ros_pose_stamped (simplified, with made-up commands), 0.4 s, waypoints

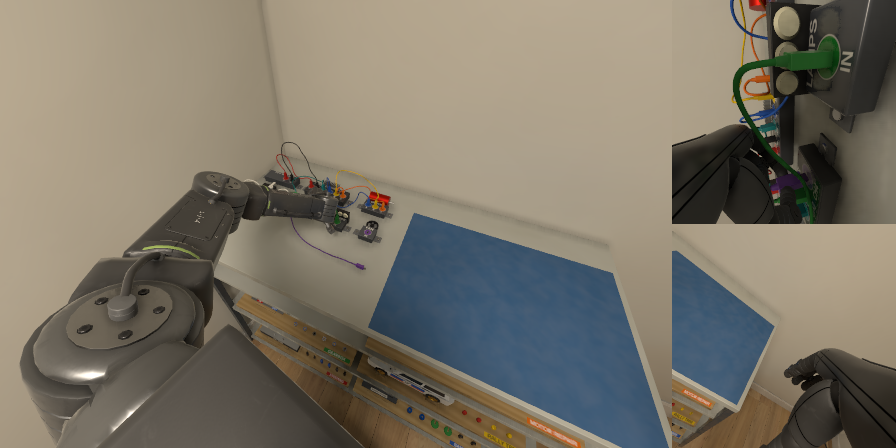R 343 -420 310, 1 0 -100, 100 1 1, 81, tips 13 -10 103, 18 89 104, 3 90 105, -11 90 102, -24 88 86. L 589 518 39, -9 76 -64, -99 -13 -2, 3, tips 13 -27 91, 15 -48 92, 6 -38 53, -9 -36 47, -19 -35 43. Base. Head 37 46. Camera 117 47 623, 56 42 -72, 60 -80 0
right_pose: {position: {x: 0.3434, y: -0.4197, z: 0.3097}, orientation: {x: 0.704, y: 0.710, z: 0.002, w: 0.002}}
right_gripper: {position: 0.0806}
right_thumb: {thumb_x: 0.0125, thumb_y: -0.0104, thumb_z: 0.1033}
right_index: {index_x: 0.0177, index_y: 0.0890, index_z: 0.1043}
right_middle: {middle_x: 0.0033, middle_y: 0.0896, middle_z: 0.1053}
right_ring: {ring_x: -0.0105, ring_y: 0.0899, ring_z: 0.1022}
right_little: {little_x: -0.0237, little_y: 0.0879, little_z: 0.0857}
left_pose: {position: {x: 0.5892, y: 0.5176, z: 0.0393}, orientation: {x: -0.685, y: 0.592, z: 0.313, w: 0.287}}
left_gripper: {position: 0.0035}
left_thumb: {thumb_x: 0.0135, thumb_y: -0.0270, thumb_z: 0.0905}
left_index: {index_x: 0.0153, index_y: -0.0481, index_z: 0.0916}
left_middle: {middle_x: 0.0057, middle_y: -0.0379, middle_z: 0.0528}
left_ring: {ring_x: -0.0086, ring_y: -0.0363, ring_z: 0.0471}
left_little: {little_x: -0.0186, little_y: -0.0348, little_z: 0.0427}
base: {forward: 0.0000, left: 0.0000, turn_left: 0.000}
head: {pan: 0.638, tilt: 0.799}

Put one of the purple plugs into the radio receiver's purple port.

right_pose: {position: {x: 0.3439, y: -0.4194, z: 0.3096}, orientation: {x: 0.704, y: 0.710, z: 0.001, w: 0.001}}
right_thumb: {thumb_x: 0.0125, thumb_y: -0.0103, thumb_z: 0.1033}
right_index: {index_x: 0.0178, index_y: 0.0890, index_z: 0.1043}
right_ring: {ring_x: -0.0106, ring_y: 0.0899, ring_z: 0.1022}
left_pose: {position: {x: 0.5906, y: 0.5107, z: 0.0377}, orientation: {x: -0.685, y: 0.593, z: 0.313, w: 0.286}}
left_gripper: {position: 0.0000}
left_thumb: {thumb_x: 0.0155, thumb_y: -0.0349, thumb_z: 0.0875}
left_index: {index_x: 0.0163, index_y: -0.0411, index_z: 0.0877}
left_middle: {middle_x: 0.0057, middle_y: -0.0380, middle_z: 0.0527}
left_ring: {ring_x: -0.0088, ring_y: -0.0357, ring_z: 0.0469}
left_little: {little_x: -0.0184, little_y: -0.0348, little_z: 0.0426}
